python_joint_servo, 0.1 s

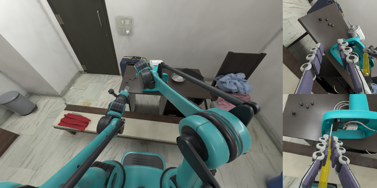R joints -26 18 108 -19 57 -147, 658 45 240, 61 -1 -80, -2 -100 -1, 6. L joints -6 -10 133 -17 30 86, 533 165 211, 88 6 -48, 46 -37 81, 34. Torso joints 14. Camera 50 8 766, 64 6 -77, 9 -100 0
right.servo_j([-0.445, 0.321, 1.885, -0.326, 0.994, -2.572])
right.gripper.move(0.006)
left.servo_j([-0.100, -0.166, 2.327, -0.292, 0.521, 1.494])
left.gripper.move(0.034)
torso.move(0.014)

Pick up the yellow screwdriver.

right.servo_j([-0.423, 0.263, 1.869, -0.321, 1.004, -2.580])
right.gripper.move(0.000)
left.servo_j([-0.235, -0.171, 2.336, -0.579, 0.546, 1.518])
